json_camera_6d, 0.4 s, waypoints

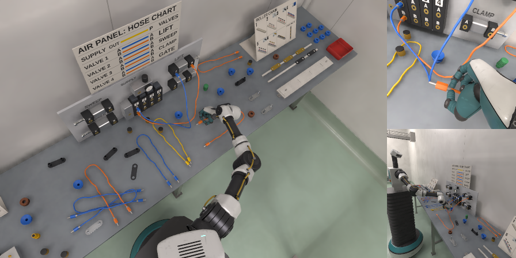R 52 -44 1528, -41 60 68, -53 -77 36, 0, tips 18 36 106, 20 54 108, 6 45 63, -10 43 56, -22 42 51. Base. Camera 2301, 11 -42 -90
{"arm": {"position": [0.052, -0.044, 1.528], "rotation": [-0.744, 0.211, -0.633, -0.528, -0.768, 0.364], "gripper": 0.000, "thumb": [0.018, 0.036, 0.106], "index": [0.020, 0.054, 0.108], "middle": [0.006, 0.045, 0.063], "ring": [-0.010, 0.043, 0.056], "little": [-0.022, 0.042, 0.051]}, "base": [0.000, 0.000, 0.000]}

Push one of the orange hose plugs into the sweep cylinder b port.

{"arm": {"position": [0.112, -0.133, 1.429], "rotation": [-0.886, 0.139, -0.443, -0.400, -0.713, 0.576], "gripper": 0.000, "thumb": [0.019, 0.043, 0.103], "index": [0.021, 0.048, 0.104], "middle": [0.006, 0.044, 0.063], "ring": [-0.010, 0.043, 0.056], "little": [-0.021, 0.042, 0.051]}, "base": [0.000, 0.000, 0.000]}
